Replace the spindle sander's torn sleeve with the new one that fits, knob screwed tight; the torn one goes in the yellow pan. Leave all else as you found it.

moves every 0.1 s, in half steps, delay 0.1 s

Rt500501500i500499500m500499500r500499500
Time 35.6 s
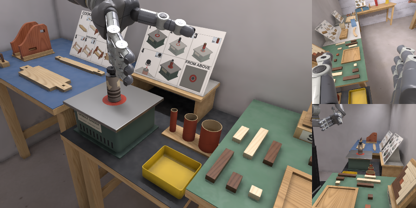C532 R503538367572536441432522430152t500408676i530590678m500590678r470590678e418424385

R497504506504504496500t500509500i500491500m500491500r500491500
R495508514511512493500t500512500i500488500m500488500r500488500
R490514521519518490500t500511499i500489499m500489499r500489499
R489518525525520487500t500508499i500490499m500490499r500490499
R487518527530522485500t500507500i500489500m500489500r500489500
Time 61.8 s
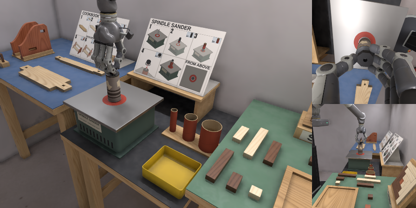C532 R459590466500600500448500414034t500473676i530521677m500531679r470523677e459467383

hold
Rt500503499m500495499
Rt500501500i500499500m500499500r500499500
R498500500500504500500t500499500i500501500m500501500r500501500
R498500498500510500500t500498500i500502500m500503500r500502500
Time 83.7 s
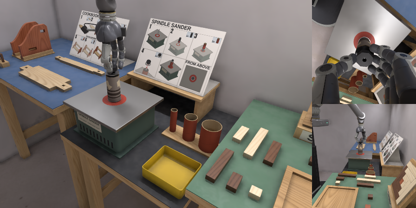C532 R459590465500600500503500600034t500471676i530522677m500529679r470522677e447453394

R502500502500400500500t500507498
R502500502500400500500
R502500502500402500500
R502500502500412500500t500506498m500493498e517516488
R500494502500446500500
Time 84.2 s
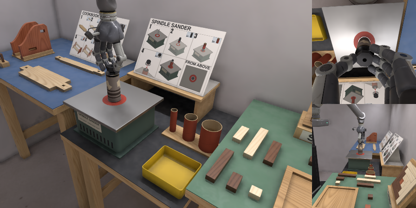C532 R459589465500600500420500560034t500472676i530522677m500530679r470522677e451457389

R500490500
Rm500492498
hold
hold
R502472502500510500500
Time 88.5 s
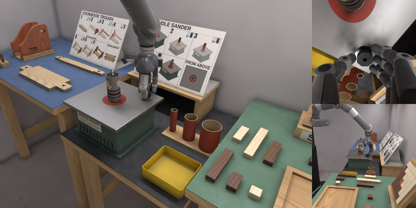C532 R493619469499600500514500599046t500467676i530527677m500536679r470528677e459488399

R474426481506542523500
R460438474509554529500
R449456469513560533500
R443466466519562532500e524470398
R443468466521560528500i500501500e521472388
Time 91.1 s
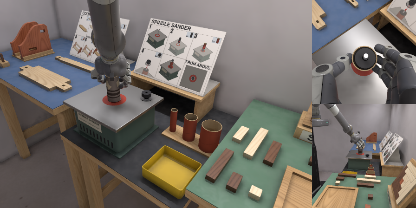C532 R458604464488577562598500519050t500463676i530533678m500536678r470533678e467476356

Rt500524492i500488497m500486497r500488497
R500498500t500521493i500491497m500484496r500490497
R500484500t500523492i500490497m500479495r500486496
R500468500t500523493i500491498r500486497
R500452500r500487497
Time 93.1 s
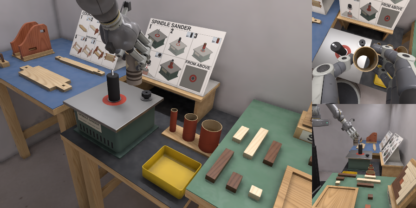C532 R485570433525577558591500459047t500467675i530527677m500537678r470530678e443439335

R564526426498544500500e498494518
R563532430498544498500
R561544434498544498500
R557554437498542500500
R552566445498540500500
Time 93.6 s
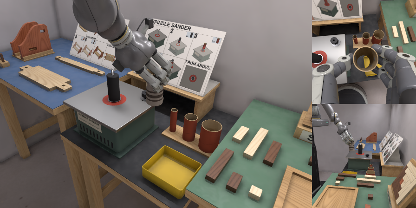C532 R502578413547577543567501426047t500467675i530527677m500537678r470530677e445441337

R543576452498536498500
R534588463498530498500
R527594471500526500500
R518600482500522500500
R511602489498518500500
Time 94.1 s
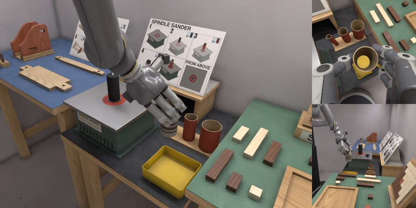C532 R514600400557577527541501409047t500467675i530527677m500537678r470530677e458458340

R504602496498512498500
R500598500498510498500
R498578502500506500500e524580504
R498554502500504500500e514556499
R498526500
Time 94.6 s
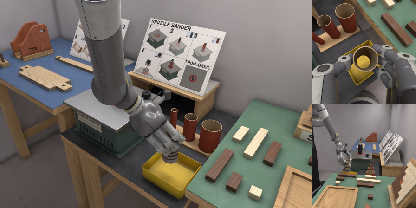C532 R516625398560577519530500405047t500467675i530527677m500537678r470530677e468483342

R498508502
hold
hold
R511524507498500504500
R521550512493500505500
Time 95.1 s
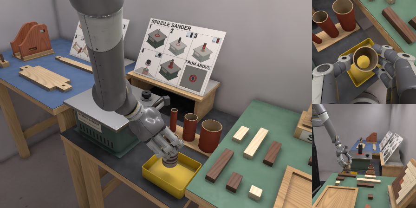C532 R516629398561577518529500404047t500467675i530527677m500537678r470530677e469487342

R515562510
R506560503
R498546498
R498530498
R498516500
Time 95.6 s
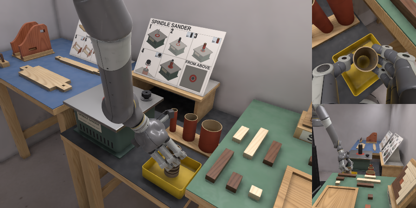C532 R519643399559579516529498404047t500467675i530527677m500537678r470530677e471499348

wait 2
Rt500509498i500498499m500491498r500495499
Rt500501500i500499500m500499500r500500501
Rt500498500i500502500m500501500r500502500
Rt500497500i500503500m500503500r500503500
Rt500496500i500504500m500504500r500504500
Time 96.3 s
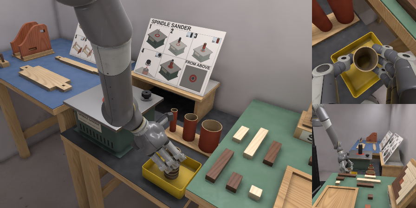C532 R518645399559579516529498404049t500465676i530527677m500538678r470531678e471500348

Rt500492500i500513500m500508500r500509500
Rt500488500i500517501m500510500r500513500
Rm500506500
Rm500501499r500507500
Rm500499500
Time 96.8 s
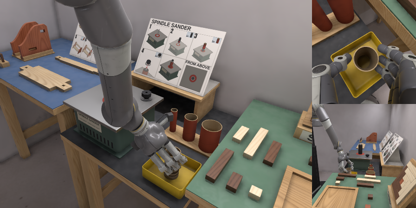C532 R518646399559579516529498404069t500455676i530543678m500548678r470543678e471501348

Rr500502500
hold
R500484500
R502458502
R502430504
R503408510500502500500
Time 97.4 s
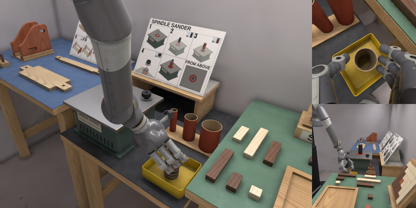C532 R519641399559579516529498404071t500452675i530546678m500547678r470546678e471497348

R508418535500508500500
R519454574500514498500
R524484605500516496500e496502596
R525494613502518496500e494518600
R525496609502520496500e490524601
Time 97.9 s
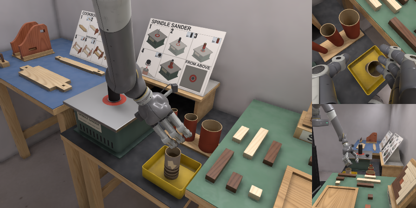C532 R523625413562578512521498402071t500452675i530546678m500547678r470546678e469483361

R525494609500520496500e484524601
R524496605500518496500e480530596
R522496599500516496500e480534582
R516498576500514496500
R511498549502510498500
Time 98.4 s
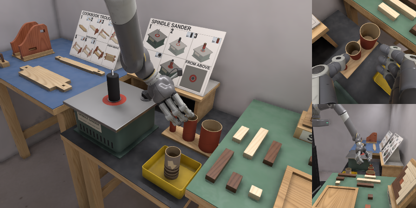C532 R530624442565576502503499400071t500452675i530546678m500547678r470546678e465491387

R506498525
R503498510500500498500
hold
hold
R500500498
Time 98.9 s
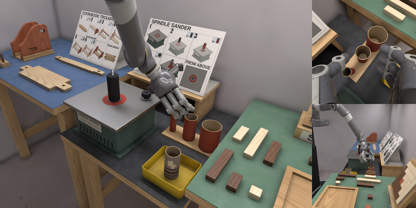C532 R532624449566575499499500400071t500452675i530546678m500547678r470546678e463494393

hold
hold
R500500498
hold
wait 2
R521504508500508500500
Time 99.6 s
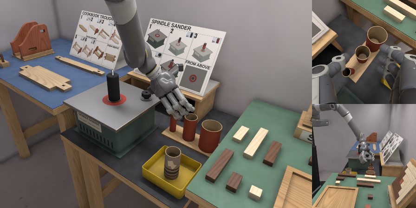C532 R532624448566575499499500400071t500452675i530546678m500547678r470546678e463494392

R541512514500516500500
R535534512500514500500
R519552506
R510562499
R506560501
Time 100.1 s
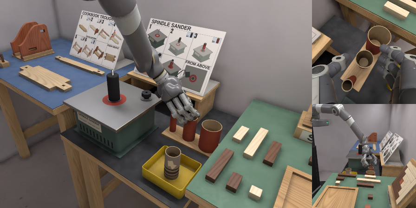C532 R539632450566575493490500400071t500452675i530546678m500547678r470546678e462505397

R504554500
R504540500
R502522500
hold
hold
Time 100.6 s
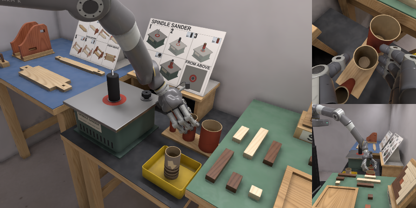C532 R540643450566575493490500400071t500452675i530546678m500547678r470546678e460517399

hold
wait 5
Rt500508500i500492500m500492500r500492500
Rt500512500i500488500m500488500r500488500
Rt500512500i500488500m500488500r500488500
Rt500512500i500489500m500488500r500489500
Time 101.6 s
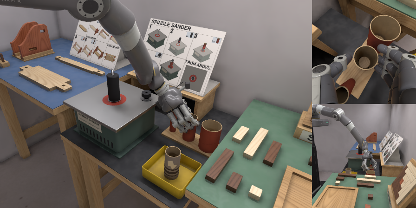C532 R540643450566575494491500400057t500459676i530538678m500539678r470539678e460517399

Rt500505499i500497499m500497499r500498500
Rt500513497i500495499m500492498r500495499
Rt500522493i500491497m500486496r500492497
Rt500523492i500490497m500484496r500490497
R500492502t500524492i500489497m500479495r500487497
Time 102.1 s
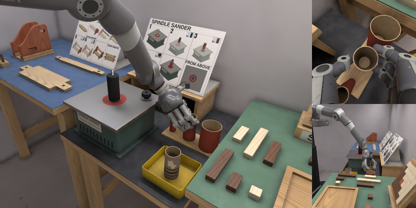C532 R540643450566575494491500400048t500466675i530528677m500538679r470532677e460517399

R500476500t500523493m500477495e507480493
R500456500i500492498e511464489
R500436500e512442483
R500418500
R500404500
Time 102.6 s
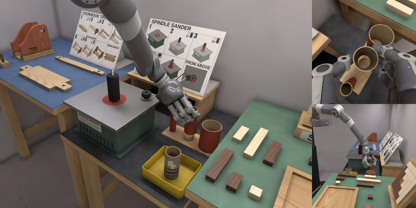C532 R540632450566575494491500400047t500467675i530527676m500537679r470530677e462509397

R500396500
R498396500
R488398501500500502500e496416478
R473400505500496502500e490412475
R459406506498494500500e484414480
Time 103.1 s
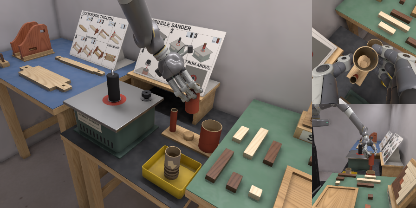C532 R538604451566575495492501400047t500466675i530527676m500537679r470530677e462485392

R445414508498492500500
R437418510500492502500
R433420509500490502500
R431424511498490500500
R424430512498490500500e463432486
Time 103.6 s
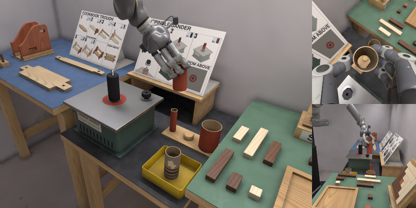C532 R522581453567575501501500400047t500466675i530527676m500537679r470530677e455462387

R418436516500490502500
R414444513500488502500
R408454515498488502500
R402466516498488502500e460456500
R400474516500488500500e464464502
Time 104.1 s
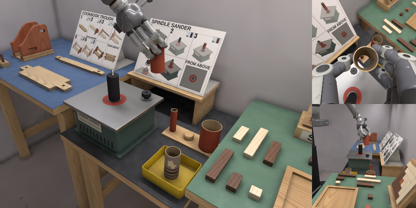C532 R499565458566575508512500401047t500466675i530527676m500537679r470530677e444444384

R400484516500488500500e465468508
R398490516500488502500e466474517
R396498518500488502500e468480519
R400502518498488500500e470486523
R404504516498488500500e473492525
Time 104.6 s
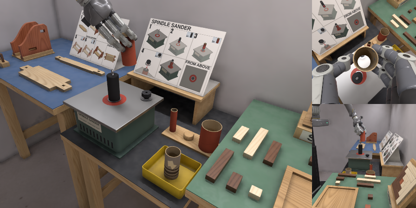C532 R471562463564575516523500403047t500466675i530527676m500537679r470530677e434436387

R422514512500492500500e485502527
R453530505500496502500
R480532502500498502500
R496518502
hold
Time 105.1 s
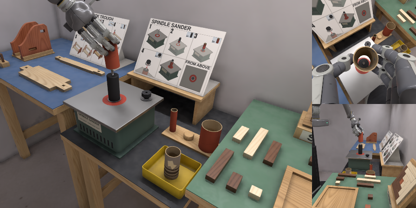C532 R457568465563575519529500404047t500466675i530527676m500537679r470530677e432437394

hold
hold
R500502500
R500506500498500502500
R500510500498500504500i500494499m500477494r500490498
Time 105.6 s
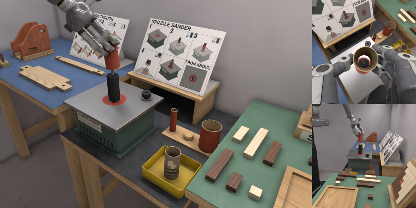C532 R457568465563575519529500404047t500466675i530527676m500537679r470530677e432438395

R502512500499500506500
R502512500
R502510500498498504500
R500510500498498504500
R500510502500500504500
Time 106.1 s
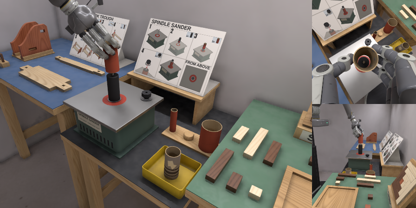C532 R457571465560578518529500404047t500466675i530526677m500537679r470530677e434439395

R500510500500500504500t500522494m500478494
R500510500
R500510500
R500512500
R500512500
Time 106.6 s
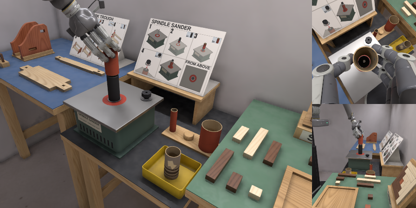C532 R457574466558579518529500404047t500466675i530526677m500537679r470530677e435441395

R500510500t500521494i500496499m500479494r500491498
R500510500t500520494r500492498
R500510498
R500510498
hold
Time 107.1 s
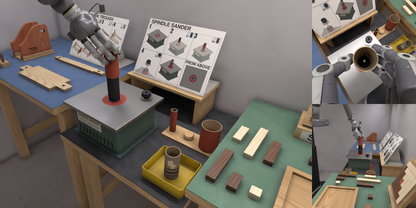C532 R457577466558579518530500404047t500466675i530526677m500537679r470530677e436443397

hold
R500504500e508508501
R500528500e517526512
R500556500e523544527
R500576500e527560535
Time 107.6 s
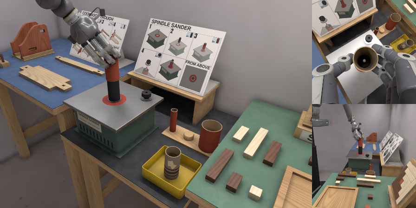C532 R457582465558579518529500404047t500466675i530526677m500537679r470530677e439446398

R500582500e527568535
R498576500e521564530
R500562498500500500500e515554526
R498546500e512540517
R500530500
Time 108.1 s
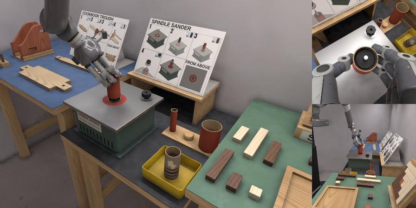C532 R457602466558579517529500404047t500466675i530526677m500537678r470530677e445463407

R498514498
hold
hold
R500502500
Rt500515496i500497499m500484496r500494499
Rt500505499i500499500m500494499r500498500
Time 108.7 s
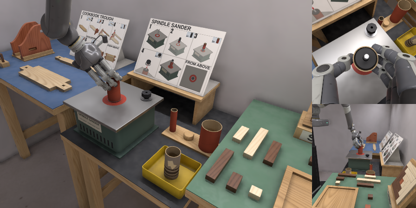C532 R457604466558579518529500404048t500466675i530526677m500537678r470530677e446466408

Rt500499500i500501500m500501500r500501500
Rt500498500i500502500m500502500r500502500
Rt500497500i500503500m500503500r500503500
Rt500496500i500504500m500504500r500504500
Rt500487500i500517500m500511499r500514500
Rt500489501i500515501m500508500
Ri500512501m500503500r500509501
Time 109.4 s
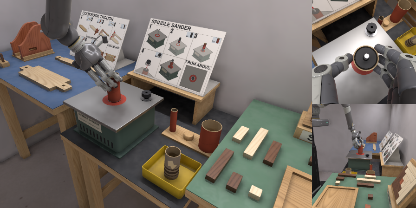C532 R457605466558579518529500404064t500458675i530537677m500546678r470539678e446467408

Rm500498500
R498496500t500499500r500501500
R488476495i500501500
R477450492
R481426492497504506500e479434472
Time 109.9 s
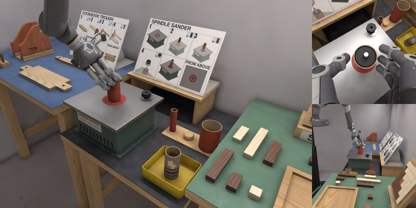C532 R455601465558579518530500404070t500453676i530545678m500546678r470545678e445465408

R497420494495510512500e485430454
R546450503494516521500
R591486513493520531500
R613502519492522535500e554532447
R613506519494522536500e561554452
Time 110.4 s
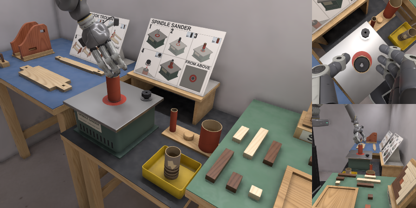C532 R466588465544589507517499401070t500453676i530545678m500546678r470546678e445453396

R607512515496522536500e562572460
R601520514498520536500
R579548512500520536500
R554578507503522534500
R528580503503518526500
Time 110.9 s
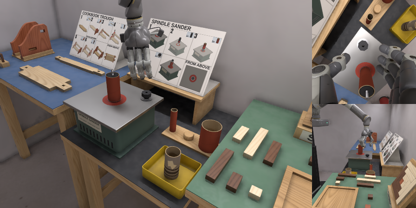C532 R491597469511599498496499400070t500453676i530545678m500546678r470546678e460474388

R510562501504512517500
R502534500503506508500
hold
hold
hold
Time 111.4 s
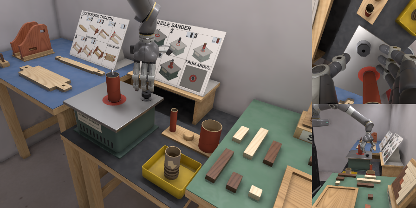C532 R493608469499600500489500401070t500453676i530545678m500546678r470546678e464490388

R502516502t500503500i500498500m500497500r500498500
R504534504t500505500i500495500m500495500r500495500
R502542504500498500500m500495500
R502542502t500505500i500495500m500495500r500495500
R502536500t500501500i500499500m500499500r500500501
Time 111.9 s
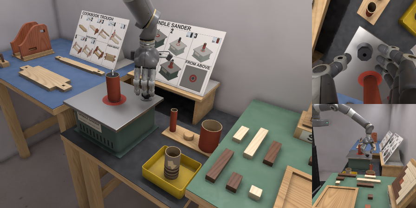C532 R493615470499600500489500401062t500456676i530541678m500542678r470542678e464494390

R500532500t500507499i500497500m500496500r500497500
R500518500t500503500m500497500r500497500
R498506500t500507498i500496499m500496499r500496499
Rt500499500i500499500m500499500r500498500
Rt500499500
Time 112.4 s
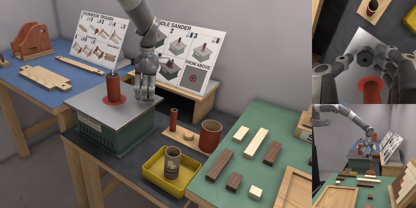C532 R493621470499600500490500401052t500462675i530537678m500537678r470538678e464499392

Rt500503500i500497500m500496500r500496500
Rt500511500i500488500m500488500r500488500
Rm500488500r500488500
Rt500502500i500499500m500499500r500499500
Rt500509498i500496499m500495499r500496499
